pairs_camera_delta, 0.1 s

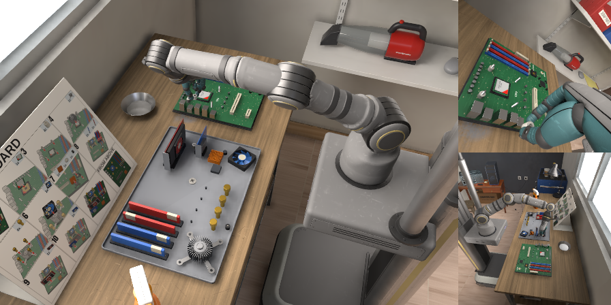R -97 -160 1200, -4 66 75, 72 -50 48, 1, tips 13 30 104, 13 50 105, 6 38 56. Base. Camera 926, 3 -65 -76

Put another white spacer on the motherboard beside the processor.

position x=+40 y=-27 z=+55 rotation rx=-0.2 ry=+9.8 rz=+10.7 grip=-1 thumb thumb_x=+1 thumb_y=+6 thumb_z=-2 index index_x=+1 index_y=-6 index_z=-2 middle middle_x=+0 middle_y=+0 middle_z=+0 | base forward=+0 left=+0 turn_left=+0.0
